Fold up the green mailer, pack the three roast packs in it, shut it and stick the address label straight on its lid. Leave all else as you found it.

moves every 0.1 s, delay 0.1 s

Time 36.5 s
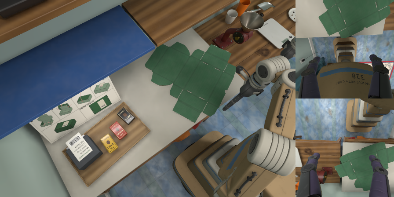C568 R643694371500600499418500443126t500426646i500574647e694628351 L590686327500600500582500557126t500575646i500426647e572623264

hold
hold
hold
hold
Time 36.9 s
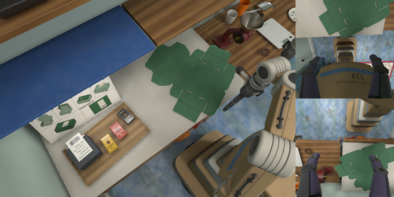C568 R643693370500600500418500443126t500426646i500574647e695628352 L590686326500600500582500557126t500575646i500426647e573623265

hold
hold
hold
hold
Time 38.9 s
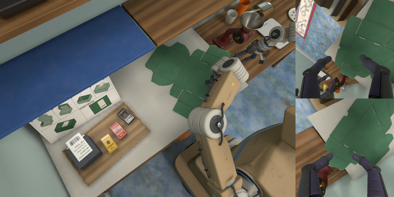C568 R615723398461592508408462491044t500464646i500524647e695652376 L584716356531594516405531502077t500548647i500454647e543653292

R484517515499509508500t500512500i500494500 L496516516489457487500
R484517515499509508500t500512500i500496500 L495517516488457486500e494522509
R484517515498509508500t500509500 L494518516488457485500e494521508
R484516515498508509500t500506498i500488496 L495517516488459485500
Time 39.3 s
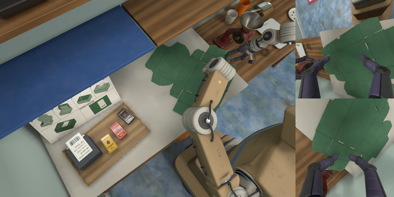C568 R608732405452587511413452504022t500479646i500517647e694659380 L582724364537590521433542439079t500549647i500452647e540663296

R484517515498508509500t500505500i500499500 L496517516487459484500
R484517515498509508500t500507498i500491497 L496517516487459483500
R484516514498509508500t500513496i500484493 L495516515488460483500
R485515513499508508500t500500501i500504501 L495517515488460483500
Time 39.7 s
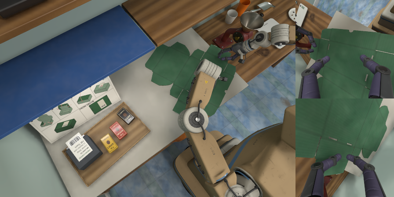C568 R602738412445582514419443516008t500485645i500510645e692666383 L581731371543586528484538409080t500549647i500452647e538672299

R491509508500505505500t500496502 L496517515487459482500
L497517515487460482500
R499498498500500501500 L497516515488461483500
L497514513489464485500
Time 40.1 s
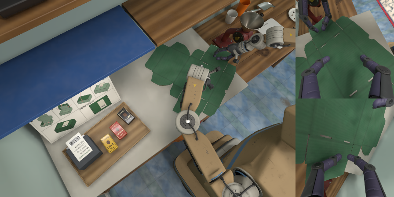C568 R599742415441579517424439521014t500484646i500515646e691671385 L579738379545581538548514413080t500549647i500452647e535684300

L498508507493477490500
L499503502497489496500
L499500500500497499500
hold
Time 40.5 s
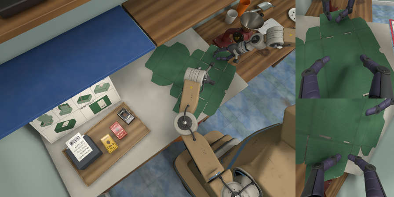C568 R598742415441579516424439521015t500484646i500516646e691671385 L578742383543579544572500430080t500549647i500452647e535691300

hold
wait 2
L501498497
R500497497 L501497496
L500497496
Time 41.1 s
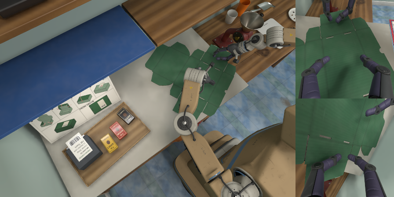C568 R598742415441579516424439521015t500484646i500516646e691671385 L578742383543579544572500430080t500549647i500452647e535691300

hold
hold
R500504498 L500508497
R500509498 L500517497
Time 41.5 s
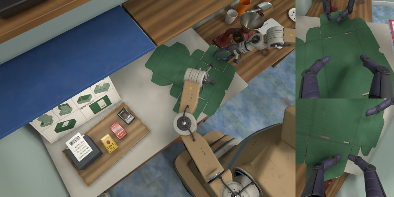C568 R598742415441579516424438521015t500484646i500516646e691671385 L578742382543579544571500430080t500549647i500452647e535691300

R500511498 L500519498
R500510498 L500516498
R500509498e496503501 L500513498
R500507498 L500509498
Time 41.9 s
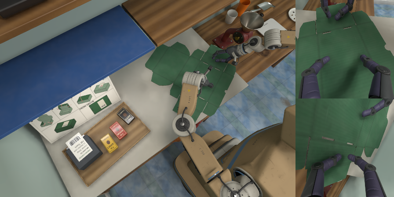C568 R598747414441579516424439521015t500484646i500516646e690673386 L578750382543579544571500430080t500549647i500452647e534696299

R500505499 L500506498
R500504499 L500508497
hold
hold
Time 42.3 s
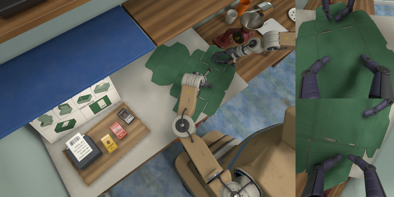C568 R598749414441579516424438521013t500486645i500516646e690674386 L578751382544578545571500430080t500548646i500452646e534698299

Rt500496501 L499508498t500500499
Rt500496502
Rt500495502 Li500499501
L499507496
R498501494t500494502 L495505494498503500500t500499501
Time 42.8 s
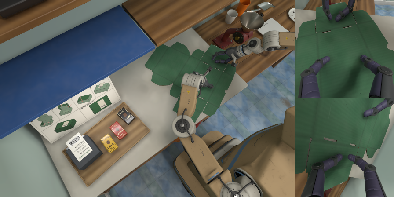C568 R598749414441579516424438521013t500486645i500516646e690674386 L578751382543578545572501430080t500549645i500452646e534698299

R497502488t500494503 L491502491498505500500t500499501
R496502483t500493503 L486502488498506501500t500499501i500499501
R495502480t500491503 L485502486499508500500
R495501478t500490503 L484502485499509500500i500499501
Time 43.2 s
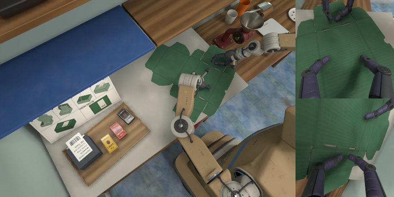C568 R597750410440579517424438521011t500488645i500516646e689674386 L575751380547578541566501425080t500549646i500452647e532697298

R495501477t500489503 L483503485499509500500
R494502476t500489504 L483503485499510501500i500501500
R493502475t500489504 L482503485498511501500t500495500i500508500
R492502474t500488504 L482503485498511501500t500490500i500516499
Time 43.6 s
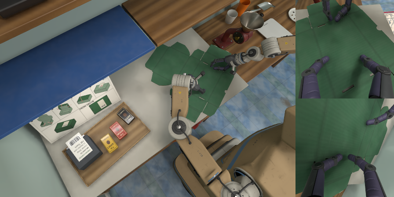C568 R595749401440578517424438521013t500486645i500516646e688673386 L568751375552578534554501416081t500548646i500451647e530695297

R493503475 L483503485499509501500t500486499i500522498
R493503476t500488503e487497499 L484503485499509501500t500492500i500516499e505490503
R493503477t500487504 L485503486499509501500t500499500i500504500e507489503
R493503479 L487503488500507501500t500505501i500494501e505493504
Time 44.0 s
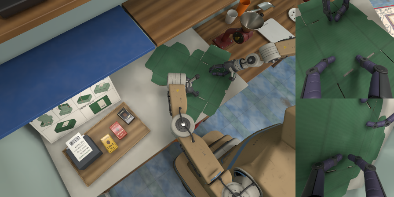C568 R591749392440578517424438521013t500486645i500516646e684672386 L562751370557578526542500409051t500536646i500469646e531690297

R495503483t500486504 L490503490500506501500t500507500i500490501e506495503
R497503489 L494503493t500507501i500490501
R499504494 L497503496t500506500i500491500
Rt500486504 Lt500509500i500487500
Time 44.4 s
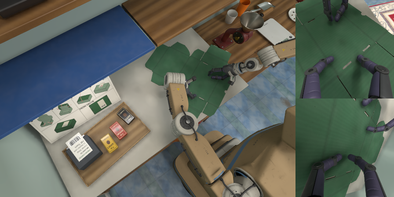C568 R590749387440579517424438521014t500485646i500516646e681670385 L558751367558578522535500406062t500541646i500463646e532687298

Lt500510500i500486500
Rt500485504 Lt500510500i500486500
Lt500508500i500487500
Li500489500
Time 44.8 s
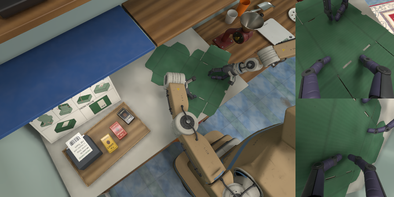C568 R590749387440579517424438521014t500485645i500516646e681670385 L558751367558578522535500406077t500548646i500454646e532687298

R499495500 L501496496t500505500i500495500
R499481507499500499500t500485504 L501484495i500496501
R498476520500501498500 L504478490501502500500t500499500i500499500e487489491
R496484533500501498500t500503499 L508481481503505501500t500496500i500504500e474494483
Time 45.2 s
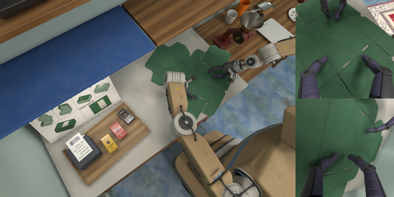C568 R589744390441579516424439521027t500472649i500516646e681669385 L558747367558579522535500406090t500553646i500447646e531686297

R495493540499501497500t500511497 L510488474505507501500i500505500
R495497543499502497500t500511497 L510493472506508500500t500497500
R495497544499502497500t500507498 L510495471506508500500
R495497543500501497500 L511496471505508500500
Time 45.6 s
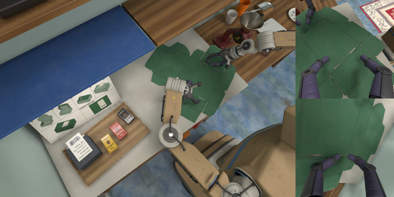C568 R587742408445582516421443524018t500481647i500516646e679668384 L562743357558578522526508404081t500549646i500451646e518686288

R495497543500501497500e470503496 L512497471505509500500i500501500
R495498544500502497500 L512497471505509500500
R495501540500502498500 L509501475504507500500
R496508534500502498500 L508508480503506500500
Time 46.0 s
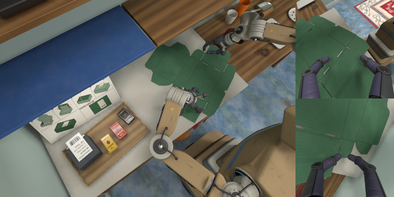C568 R585742427449585515419447526016t500483646i500516646e667670383 L567742345560577522514517402080t500549646i500452646e510690279

R497509523 L505510487502504500500
R499505511 L503505493
L502501497500501500500
hold
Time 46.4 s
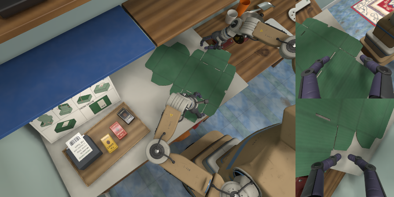C568 R584745436451586515419449527016t500483646i500516646e656677381 L568745341561577521509519402080t500549646i500452646e508694275

hold
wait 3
R502500498 L501499500
R503500498
hold
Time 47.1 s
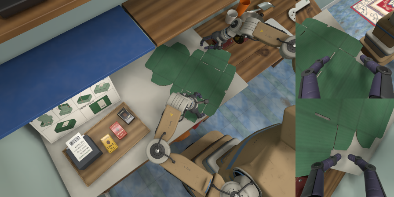C568 R584745436451586516419448527016t500483646i500516646e656676381 L568745341561577521509519402080t500549646i500452646e508694275

hold
hold
R502504497 L501505499
R502510497 L501510500
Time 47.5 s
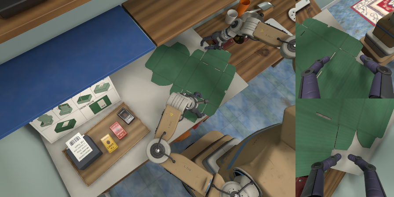C568 R584745436451586516419448527016t500483646i500516646e657676381 L569745341561577521509519402080t500549646i500452646e508694275

R502510497 L500510501
R502507496 L500507501
R503504494 L500504502
R503501493 L499502503
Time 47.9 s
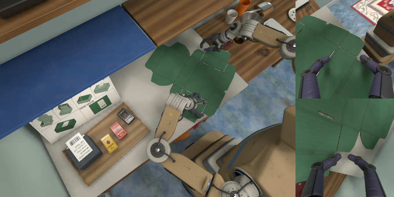C568 R584750436451586516419448527015t500484646i500516646e657678382 L568749342561576520509519402080t500549646i500452646e508696276

R502500492500498500500 L493502501
R501500491500496499500 L486502498501499501500
R501500489500494499500 L481502495501498501500t500498501
R502500487500493500500t500497501 L477502493
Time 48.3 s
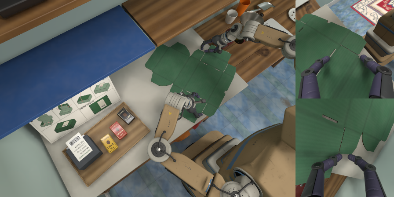C568 R585750433451586515418449524013t500486645i500516646e660678382 L566750342561577520510518402080t500548646i500452646e508696276

R502499485500492500500t500496502 L473502492502498501500
R501499484500492500500t500495502 L472502492501498501500
R501499482500491500500t500495502 L469502492501498501500t500502500
R501500481499490500500t500495502 L469502493501498501500
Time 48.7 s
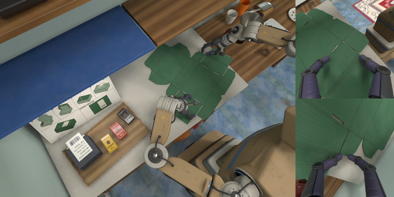C568 R586750428449586510416449515014t500485645i500516646e663676383 L555749340561576522513518402078t500546646i500452646e505695270

R501500481499490500500t500495502 L469502493501498501500e495493490
R501500480500490500500 L468502493501498501500t500502500
R501500480500491500500t500494502 L470502494501498501500t500503500
R501501480499491500500 L471502494501498501500
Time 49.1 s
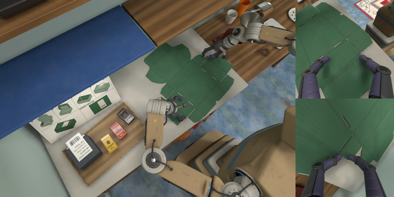C568 R586750419448586501414448501014t500485646i500516646e667674384 L541749338560576524517518403079t500547646i500452646e502692265

R501501482499492500500 L474502495
R500501483500493500500t500494502 L477502496501499501500e500491499
R500501485500494500500e497497498 L481502496501499502500e499491500
R500501488499495499500t500493502 L485502497501499502500
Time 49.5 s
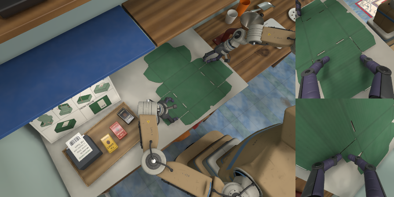C568 R586750413448586496415448492014t500485646i500516646e668673384 L531749336560576525519518403080t500548646i500452646e502689265

R500501491 L490502498
hold
R501501498500499500500t500493502
hold
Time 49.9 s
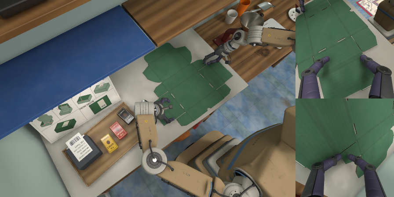C568 R586750410449586494415449489015t500484646i500516646e668672384 L527749336559576526520518404080t500549646i500452646e502687265

L499502498502500501500
Rt500493502
hold
R501500499 L501500499501500501500
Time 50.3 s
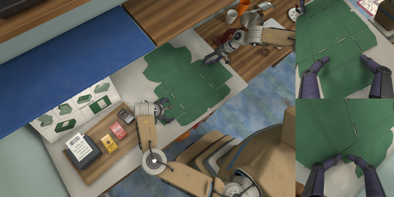C568 R585750410449586493415449488015t500484646i500516646e668672384 L527749336559576527520518404080t500549646i500452646e502688264

R502497502t500493502 L507487504500498501500
R503493505t500493502 L515474512499495500500t500501501e504488505
R504491506499500502500 L527478522497491499500t500499500e506489512
R503491505499499504500t500499500 L535492529495488498500
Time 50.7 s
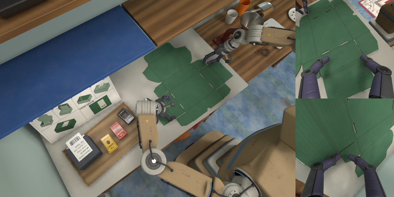C568 R586749411449586493415449488020t500479647i500516646e668671383 L530744339558577528524517404082t500550646i500452646e502685265

R502493504500498504500t500505499 L539498533494487498500
R501494503500499504500t500506498 L539499533494486498500
R501495502499499504500 L537499532495486498500
R501495502499498504500 L537501531496487498500
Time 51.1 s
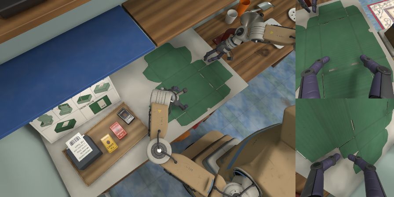C568 R586746413445583491418444487018t500481647i500516646e670672384 L545743353554578531542508409080t500549646i500452646e508686275

R502495502500498504500 L532511527496488498500
R502496501500499504500 L525519521497491498500
R500497500 L514518510499495499500
L504512502500498500500
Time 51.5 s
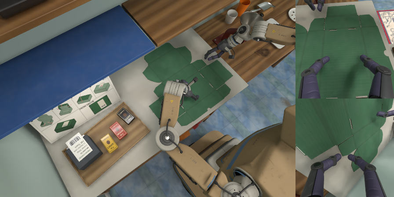C568 R587744415440579489422439486016t500483646i500516646e673673385 L559747365551579535556500417080t500549646i500452646e517690286

R500498498500500501500 L499509498
L499509498
hold
L500507497
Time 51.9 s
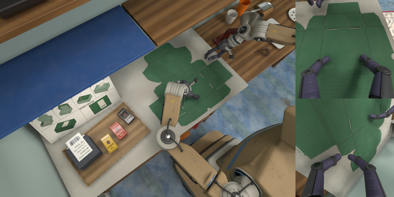C568 R587744415439579489423438486016t500483646i500516646e673674385 L560751366551578536558500418080t500549646i500452646e517693287

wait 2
Li500499501
hold
R499498499
Lt500499501
R499498499
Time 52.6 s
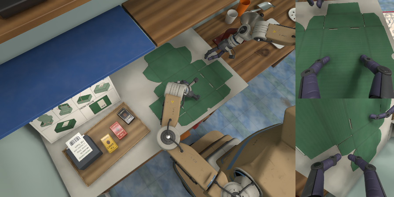C568 R586744415439579489423438486016t500483646i500516646e673674385 L560751367551578536558500419080t500549646i500452646e517693287

Li500499502
hold
Lt500499500
R499503498 L500508497i500498501
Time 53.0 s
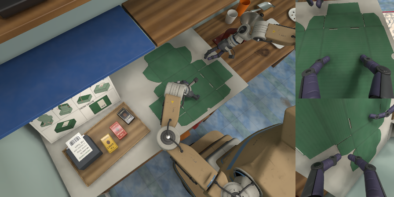C568 R586744415439579489423438486016t500483646i500516646e673674385 L560751366551578537558500419079t500549646i500453647e517693287

R498510497 L500509497
R497513496
R496512495
R494507495
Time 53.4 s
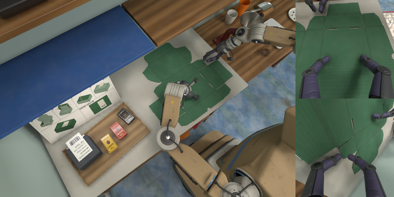C568 R585748414439579489423438486016t500483646i500516646e672676385 L560751366551578537558501419079t500549646i500453647e517693286

R493503494 Lt500498500i500497500
R493501493
R492500492500499500500t500499501
R491499491 L500509498
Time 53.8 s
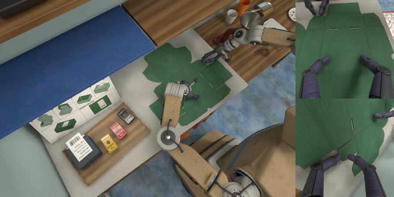C568 R583749413440579490422439486016t500483645i500516646e670677385 L560751366551578537558501419080t500549646i500452646e517693286

R492497491
R493495491t500502501 Li500497501
R493492491t500505500
R492489490t500507499
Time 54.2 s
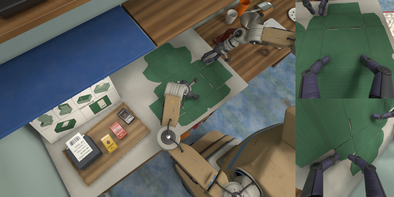C568 R582748413440579490422439485022t500477648i500516646e669676385 L560751367551578537558500419080t500550646i500453646e517693286

R491485490t500511497 Lt500497501i500496501
R490482489t500513497 Li500496501
R489482489t500513496
R485484486t500514496 Lt500497501
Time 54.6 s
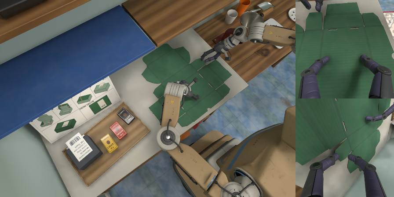C568 R580742411440580490422439485022t500477648i500516646e668673384 L559751366551578537558500419081t500549646i500451646e517693286

R483487487t500509497
R486488490t500498500
R486490489t500494501 Lt500497500i500498501
R484493487 Li500499501
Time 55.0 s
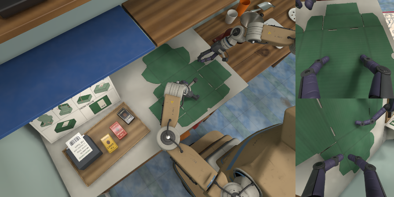C568 R572736405440579489422439485013t500486645i500516646e664670382 L559751366551578536558500419081t500549646i500451646e517693287

R482496486t500497501
R482501486
R481505485e481502493
R482510486 L502509498
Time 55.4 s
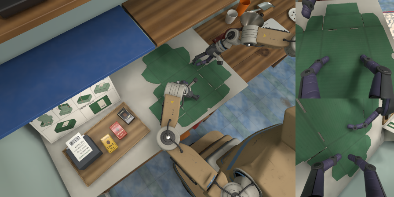C568 R564737399440579489422439485016t500483646i500516646e657670380 L559751366551578537558500419081t500549646i500451646e517693286

R484513487 Li500500501
R487516489
R490518492
R495508495 Li500501502
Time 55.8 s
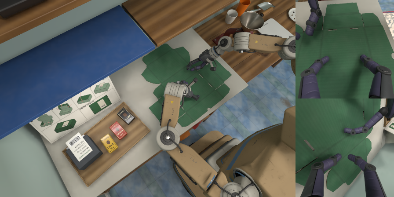C568 R557744394440579489422439485016t500483646i500516646e651675378 L559751366551578537558500419081t500549646i500451646e517693286

R501484499
R507467502
R513464503 Lt500496500
R522466503
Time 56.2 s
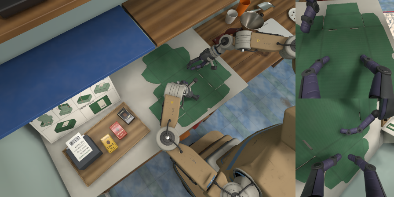C568 R559736394439579489423438485016t500483646i500516646e653671378 L559751366551578537558501419081t500549646i500451647e517693286

R534472501 Li500501501
R544480497
R548490490e547487507
R549499485 Lt500495501
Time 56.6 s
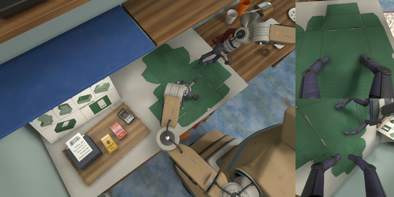C568 R576725393439578490423438485016t500483646i500516646e673662381 L559751366550578537559501419081t500549646i500451647e517693286

R548504481
R547507480
R546508480 Li500502500
R544511480e541506496
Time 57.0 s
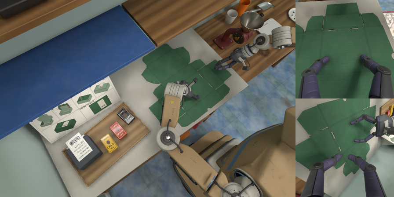C568 R594727386439578490423438485016t500483646i500516646e689662382 L559751366551578537558501419081t500549646i500451647e517693286

R542518480
R535527482
R526535485 Li500503501
R516530489
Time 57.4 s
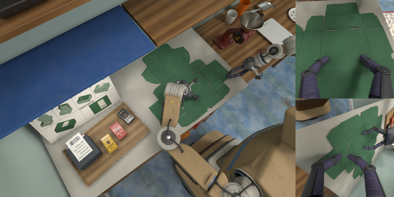C568 R610737378439578489423438485016t500483646i500516646e706667381 L560751366551578536558500419081t500549646i500451646e517693287

R508517494 Li500504501
Lt500495500
R500500499
R500499499
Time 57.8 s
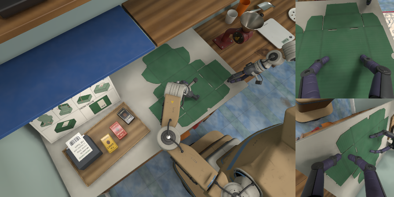C568 R613744376439579489423438485016t500483646i500516646e709672381 L559751366551578536558500419081t500549646i500451646e517693287

Li500505501
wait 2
R485493516
R470487533e468489507
R465485538500499500500e461487506 Li500506501
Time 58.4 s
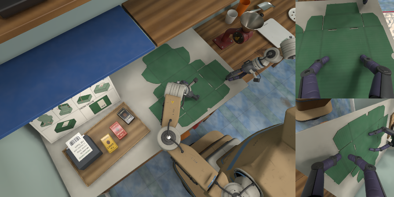C568 R609742381439579489423438485016t500483646i500516646e707672382 L560751366551578537558500419081t500549646i500451646e517693287

R465484539500499500500 Li500506502
R466485538
R466486538501500500500
R466488540501499500500
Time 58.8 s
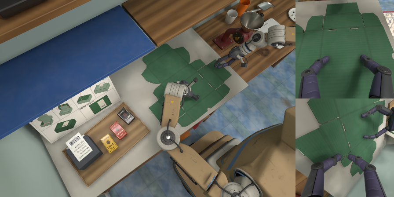C568 R592736400440579487422439484016t500483646i500516646e685667384 L559751366550578537558501419081t500549646i500451647e517693286

R468494539 Li500506501
R481516530
R495535519 Li500506501
R501535509 Lt500494500
